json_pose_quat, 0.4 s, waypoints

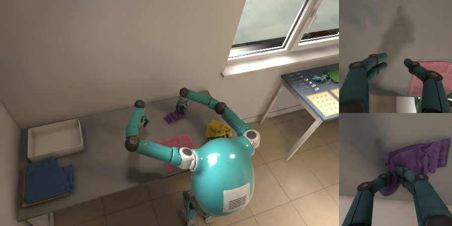R 638 19 72, 13 -5 -99, -11 99 -6, 0, tips 0 -12 145, 12 5 147, -12 5 147. L 501 402 149, 0 0 -100, 1 -100 0, 36, tips 0 27 145, 12 -26 146, -12 -26 147. Base. Camera -547 643 1567, 60 -26 -76, -33 -94 7
{"right": {"position": [0.638, 0.019, 0.072], "rotation": [0.065, -0.057, 0.996, -0.028], "gripper": 0.000, "thumb": [0.000, -0.012, 0.145], "index": [0.012, 0.005, 0.147], "middle": [-0.012, 0.005, 0.147]}, "left": {"position": [0.501, 0.402, 0.149], "rotation": [0.002, -1.000, -0.007, 0.002], "gripper": 0.036, "thumb": [0.000, 0.027, 0.145], "index": [0.012, -0.026, 0.146], "middle": [-0.012, -0.026, 0.147]}, "base": [0.000, 0.000, 0.000]}

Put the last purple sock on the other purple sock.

{"right": {"position": [0.630, 0.052, 0.085], "rotation": [0.117, -0.086, 0.978, -0.150], "thumb": [0.000, 0.019, 0.127], "index": [0.012, -0.020, 0.132], "middle": [-0.012, -0.018, 0.133]}, "left": {"thumb": [0.000, 0.028, 0.145], "index": [0.012, -0.026, 0.147]}}
